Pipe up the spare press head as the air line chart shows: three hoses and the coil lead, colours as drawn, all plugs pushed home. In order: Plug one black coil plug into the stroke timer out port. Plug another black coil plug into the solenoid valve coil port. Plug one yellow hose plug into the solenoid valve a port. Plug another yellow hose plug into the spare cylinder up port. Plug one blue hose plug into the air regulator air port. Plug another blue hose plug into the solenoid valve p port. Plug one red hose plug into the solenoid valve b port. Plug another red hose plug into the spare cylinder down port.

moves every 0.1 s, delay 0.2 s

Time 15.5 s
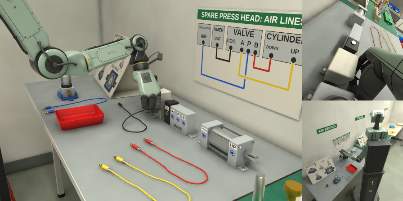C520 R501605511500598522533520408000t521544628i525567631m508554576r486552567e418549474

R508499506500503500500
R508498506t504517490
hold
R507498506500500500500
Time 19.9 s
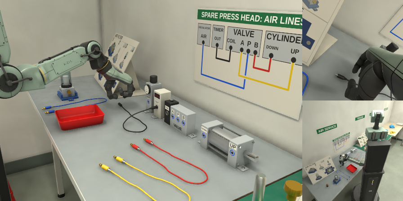C520 R467604539496599510594500534009t522536628i524577631m508552589r487548580e388557452

R500514511500499500500
R500517512
R499517511500499500500
R499515506
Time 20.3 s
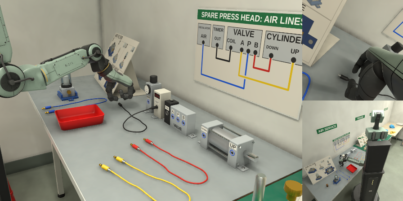C520 R467608542496599510594500535009t522536628i524577631m508552589r487548580e389557454

R500512501t500501500i500498500
R500508500t500504500i500495500
R500505500i500495500
R500503500i500495500
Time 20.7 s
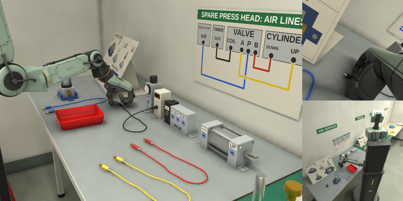C520 R467614544496599510593500535008t522537628i524576631m508552589r487548580e390557455

R500502500i501495500
Rt500501500i501495500
R500502499t500503500i501495500
Rt500499500i499500500
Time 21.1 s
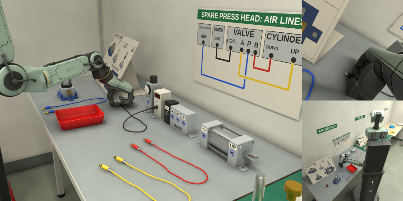C520 R467615544496599510594500535001t522540628i524569631m508552589r487548580e390557455

R499503500t501506497i501494497m500500499r500500499
Rt502513493i503488492m500500496r500500496
Rt503519490i504483489
Ri502484490m500500496r500500496
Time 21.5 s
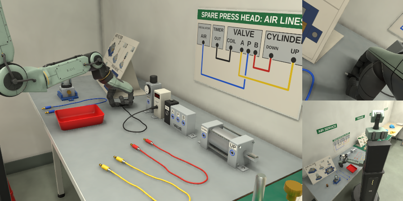C520 R467615544496599511594500535000t522542628i525567630m508552589r487548579e390557455

R500501500i501483491m500500496r500500497
Rm500500496r500500497
R500499499m500500496r500501497
R501490498500501500500t503518491m500500496r500501497
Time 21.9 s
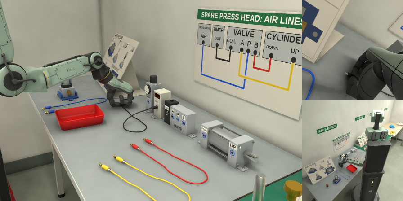C520 R467616544496599511594500535000t522543627i526566629m508552583r487548574e390557455

R503480494501504501500
R509478481502515503500i503484489m500501497r500501497
R516483466504525505500
R520488458506531505500
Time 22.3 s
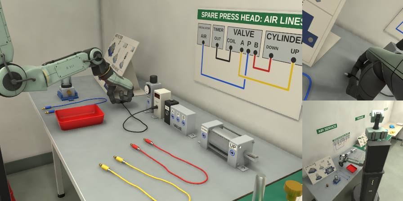C520 R468610542495599512595501530000t522543628i526566630m508552578r487550570e390557455

R522491454507534505500i504483489m500501499r500502498
R522492454508535504500
R522492454508536503500
R521492454507536502500
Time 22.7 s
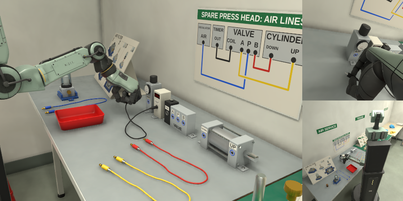C520 R477604524496597525598508483000t522543628i525566630m508554576r486551568e387557451

R521492454507536501500
R521492457507534499500
R520493460507532498500
R517494465506529498500
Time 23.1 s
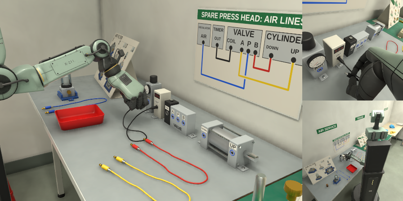C520 R486601504510593536576516436000t522543628i525566630m508554576r486552567e386558450

R515495471504525498500
R513498478503519498500
R511500485502514498500
R507501492
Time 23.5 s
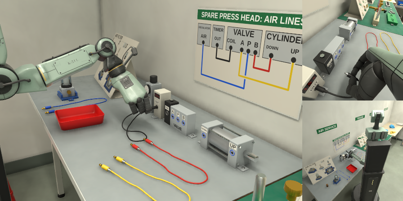C520 R494598490528589536545521413000t522543628i525566630m508554576r487552567e388557450

hold
R500500500499501500500
hold
hold
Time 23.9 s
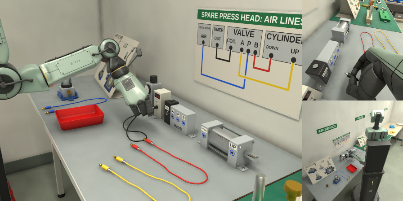C520 R497598487532588535537522410000t522543628i525566630m508554576r487552567e389557451

hold
R508505505497497508500
R517511509493494517500
R522513511491494522500
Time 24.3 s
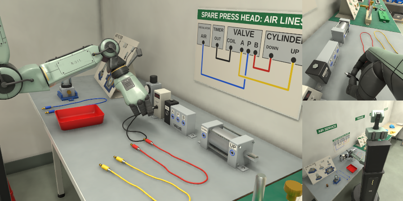C520 R497599487531589534537521410000t522543628i525566630m508554576r487552567e390557451

R521512512491494522500
R519507511493495516500
R515503509496497509500
R511501506498498504500
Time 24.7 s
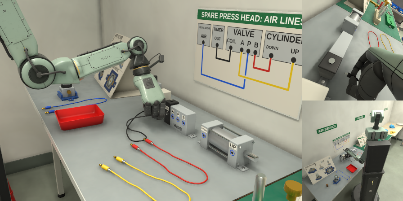C520 R505605492499597524538522410000t522543628i525566630m508554576r487552567e411553462

R509500505
R506500503500500500500
hold
hold
